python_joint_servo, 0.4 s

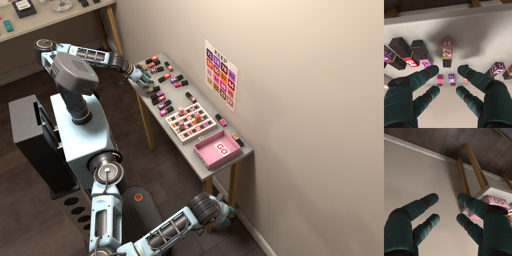R joints 88 114 -76 122 107 -74 -110, 373 -432 187, 41 22 -88, -48 88 0, 27, tips 19 -22 131, 19 21 131, -19 21 131, -19 -21 131. L joints 72 115 -89 140 60 -43 -52, 387 396 79, 59 1 -81, -1 100 0, 26, tips 19 22 131, 19 -21 131, -19 -21 131, -19 21 131. Torso joints 586. Base. Camera 123 -836 1228, 23 58 -78, 91 -42 -4
right.servo_j([1.542, 1.996, -1.325, 2.131, 1.866, -1.291, -1.927])
right.gripper.move(0.027)
right.move_thumb(0.019, -0.022, 0.131)
right.move_index(0.019, 0.021, 0.131)
right.move_middle(-0.019, 0.021, 0.131)
right.move_ring(-0.019, -0.021, 0.131)
left.servo_j([1.256, 2.015, -1.557, 2.448, 1.052, -0.757, -0.901])
left.gripper.move(0.026)
left.move_thumb(0.019, 0.022, 0.131)
left.move_index(0.019, -0.021, 0.131)
left.move_middle(-0.019, -0.021, 0.131)
left.move_ring(-0.019, 0.021, 0.131)
torso.move(0.586)
base.move(0.000, 0.000, 0.000)

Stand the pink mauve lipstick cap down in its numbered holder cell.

left.servo_j([1.237, 1.998, -1.594, 2.438, 0.987, -0.727, -0.862])
left.gripper.move(0.027)
left.move_thumb(0.019, 0.021, 0.131)
left.move_index(0.019, -0.022, 0.131)
